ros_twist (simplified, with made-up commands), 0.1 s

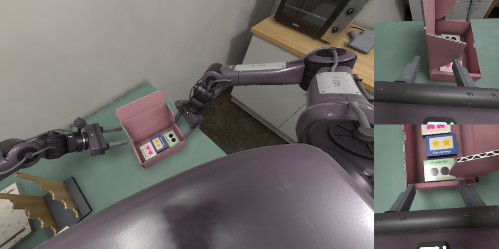R 420 -146 905, -5 52 -85, 100 10 0, 81. L 461 93 966, 8 -82 -56, -99 -10 0, 60. Base. Head -26 60. Camera 110 -28 1514, 45 -22 -87, -43 -90 0

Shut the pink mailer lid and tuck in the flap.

right_twist: {linear: {x: 0.000, y: 0.000, z: 0.000}, angular: {x: 0.00, y: 0.00, z: 0.00}}
right_gripper: {position: 0.081}
left_twist: {linear: {x: 0.010, y: 0.029, z: 0.232}, angular: {x: 0.52, y: 0.11, z: 0.02}}
left_gripper: {position: 0.026}
cmd_vel: {linear: {x: 0.000, y: 0.000}, angular: {z: 0.00}}
head: {pan: 0.00, tilt: 0.00}
